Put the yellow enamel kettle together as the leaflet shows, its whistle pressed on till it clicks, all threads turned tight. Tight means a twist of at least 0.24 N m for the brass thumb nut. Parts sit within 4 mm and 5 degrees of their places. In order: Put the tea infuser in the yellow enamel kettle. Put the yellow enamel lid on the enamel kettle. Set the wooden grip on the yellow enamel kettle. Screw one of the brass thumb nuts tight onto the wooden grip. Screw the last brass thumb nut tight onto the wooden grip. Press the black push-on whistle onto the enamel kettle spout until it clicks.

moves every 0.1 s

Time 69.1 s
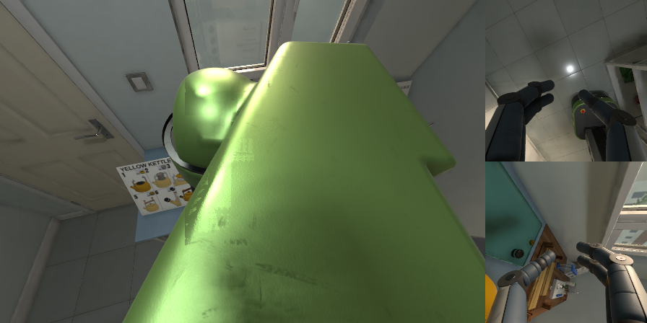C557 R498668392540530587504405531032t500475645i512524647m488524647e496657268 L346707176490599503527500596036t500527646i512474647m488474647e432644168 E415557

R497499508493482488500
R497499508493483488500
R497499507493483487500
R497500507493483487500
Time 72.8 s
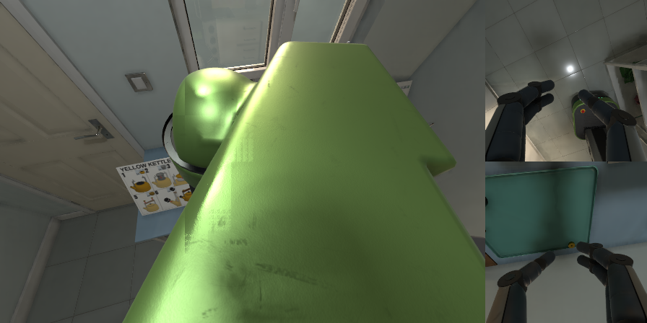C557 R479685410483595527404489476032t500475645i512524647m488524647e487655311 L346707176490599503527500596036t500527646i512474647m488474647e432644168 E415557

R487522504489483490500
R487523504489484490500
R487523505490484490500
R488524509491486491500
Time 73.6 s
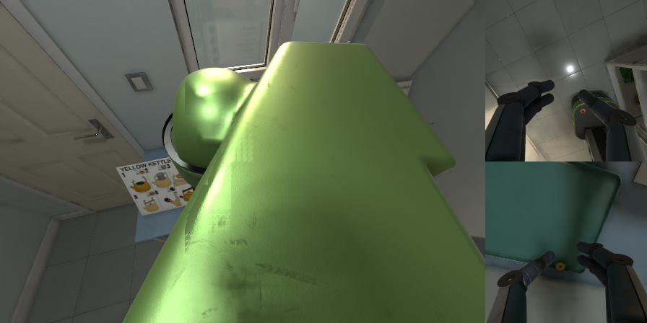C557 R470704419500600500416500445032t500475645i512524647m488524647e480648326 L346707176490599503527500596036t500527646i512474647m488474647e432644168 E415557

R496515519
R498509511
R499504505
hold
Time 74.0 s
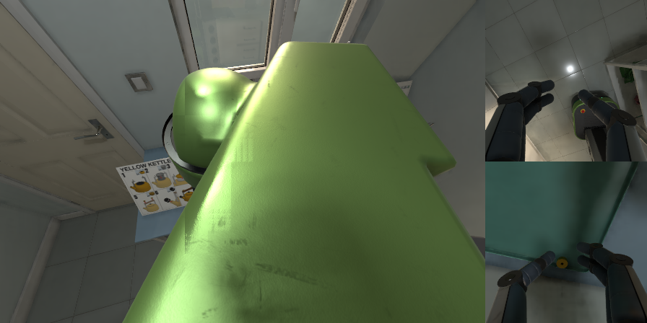C557 R468709424500600500417500445032t500475645i512524647m488524647e478644332 L346707176490599503527500596036t500527646i512474647m488474647e432644168 E415557

hold
hold
hold
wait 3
R501498498
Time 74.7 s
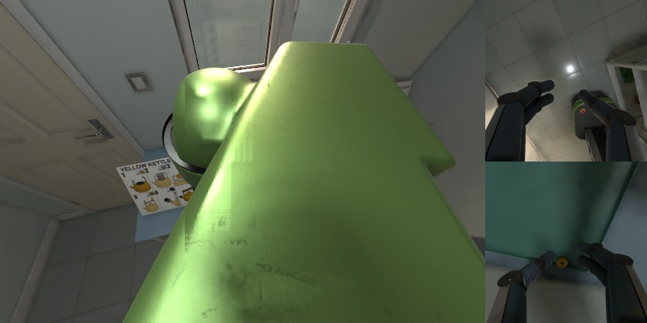C557 R468709424500600500417500445032t500475645i512524647m488524647e478644332 L346707176490599503527500596036t500527646i512474647m488474647e432644168 E415557

hold
hold
R501498499
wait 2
R498505508t500501500i500499500m500499500
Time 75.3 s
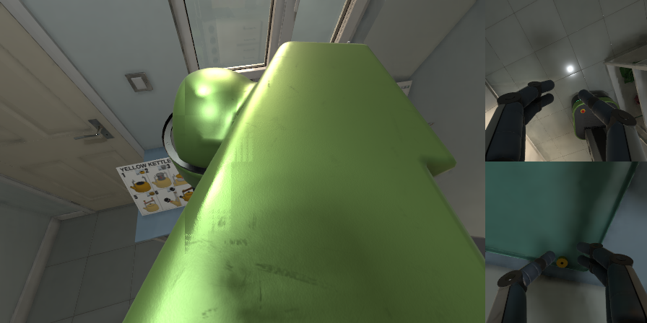C557 R468709424500600500417500445032t500475645i512524647m488524647e478644332 L346707176490599503527500596036t500527646i512474647m488474647e432644168 E415557

R495512517t500504499i500496499m500496499
R493517524t500501500i500499500m500499500
R494519524t500501500m500499500
R496516518
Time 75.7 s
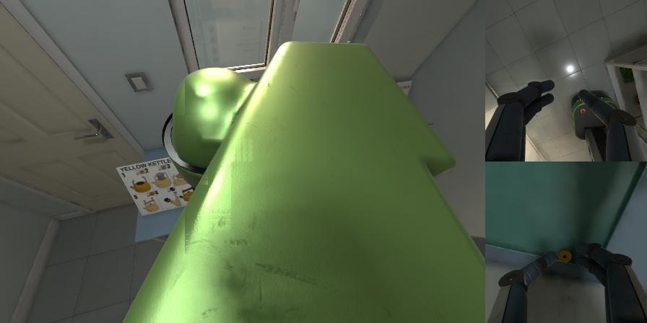C557 R466715431500600500417500445028t500477645i512522647m488522647e475637342 L346707176490599503527500596036t500527646i512474647m488474647e432644168 E415557

R498511510
R497506502
R497503498
R496502496
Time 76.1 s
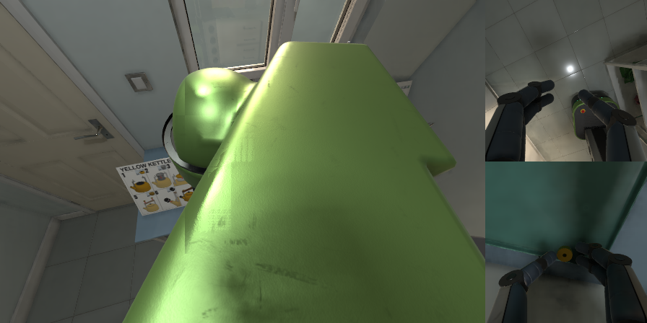C557 R465718434500600500417500445028t500477645i512522647m488522647e474632346 L346707176490599503527500596036t500527646i512474647m488474647e432644168 E415557

R497501497
R498502497
R499503497
hold
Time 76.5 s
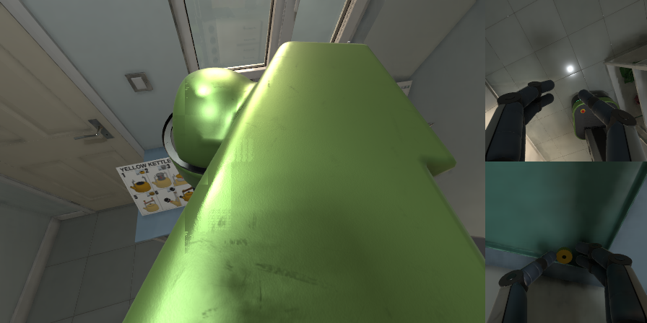C557 R464720433500600500417500445028t500477645i512522647m488522647e473632346 L346707176490599503527500596036t500527646i512474647m488474647e432644168 E415557

R500501498
hold
Rt500505500i500495500m500495500
hold
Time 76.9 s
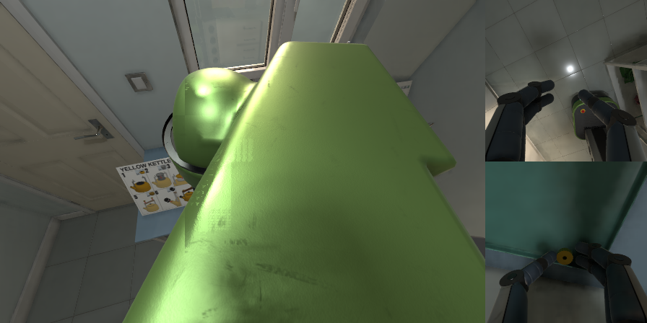C557 R463720433500600500417500445027t500477645i512522647m488521647e473632346 L346707176490599503527500596036t500527646i512474647m488474647e432644168 E415557

Ri500495500m500495500
Rt500505500i500495500m500495500
Rt500503499i500498499m500497499
Rt500506498i500496498m500495498
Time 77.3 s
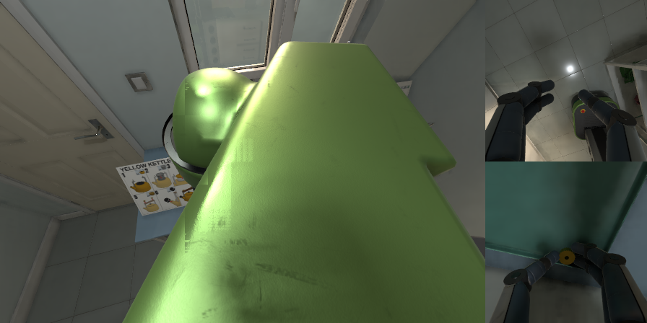C557 R463720433500600500417500445018t500482645i512516646m488518647e473632346 L346707176490599503527500596036t500527646i512474647m488474647e432644168 E415557

hold
Rt500507498i500496499m500493498
Rm500492498
hold
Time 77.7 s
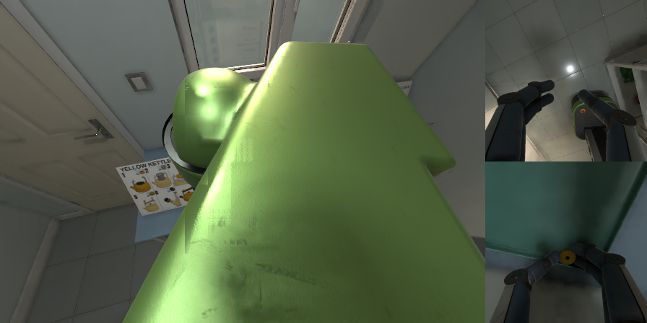C557 R463720433500600500417500445015t500483645i512514646m488518647e473632346 L346707176490599503527500596036t500527646i512474647m488474647e432644168 E415557

hold
R502494499
R504489499501501501500
R512485500502503502500
R522485500504504503500
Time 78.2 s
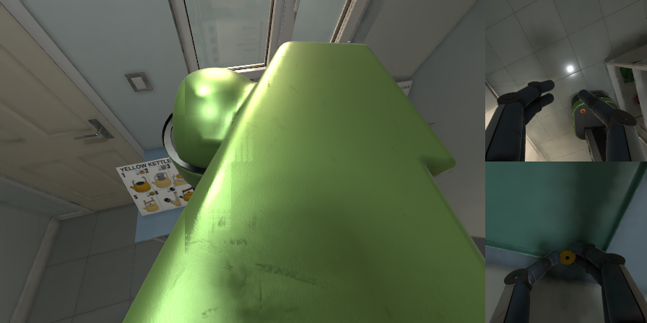C557 R464718433499600501416500445015t500483645i512514646m488518647e475635344 L346707176490599503527500596036t500527646i512474647m488474647e432644168 E415557

R536487501504504502500
R546490500504503502500
R554491499502502500500
R558492495500499498500
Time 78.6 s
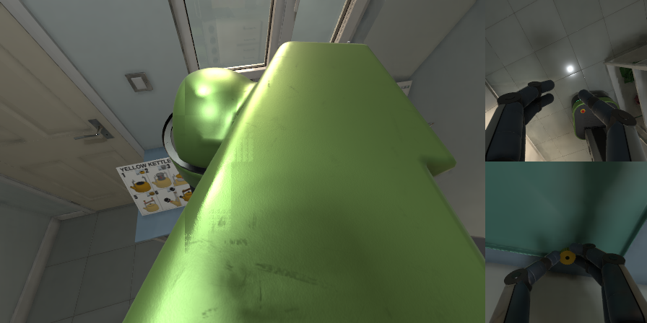C557 R479714434497600505414500449015t500483645i512514646m488518647e482641338 L346707176490599503527500596036t500527646i512474647m488474647e432644168 E415557

R557489491498497495500
R552487487497495494500
R535482484497495494500
R516479482497496495500
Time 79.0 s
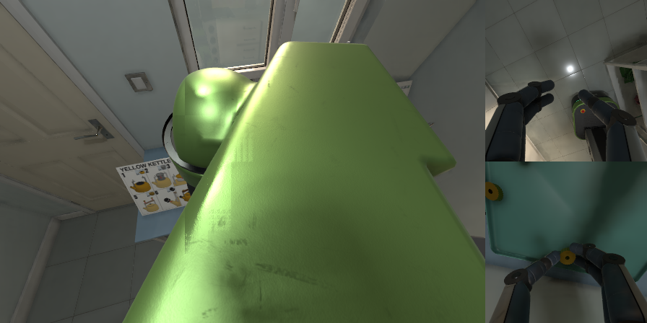C557 R496710430502600503416503446015t500483645i512514646m488518647e488645333 L346707176490599503527500596036t500527646i512474647m488474647e432644168 E415557

R491475481i500497499m500491497
R471474480i500496499
R458473479499500500500t500508497m500490496
R452473478499501502500
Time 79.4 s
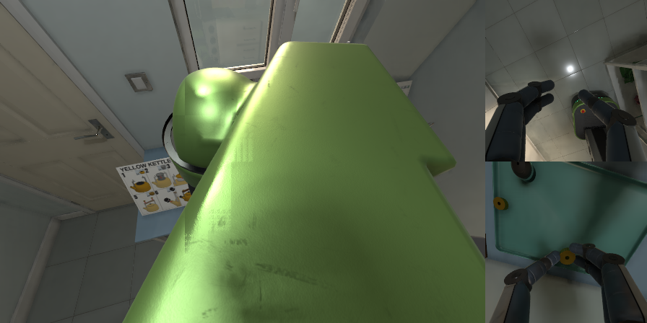C557 R490700423505600501418505443015t500483645i512513646m488517647e486648327 L346707176490599503527500596036t500527646i512474647m488474647e432644168 E415557

R451475476i500495498
R451477473500501503500
R454480472500501503500
R457484473499501503500
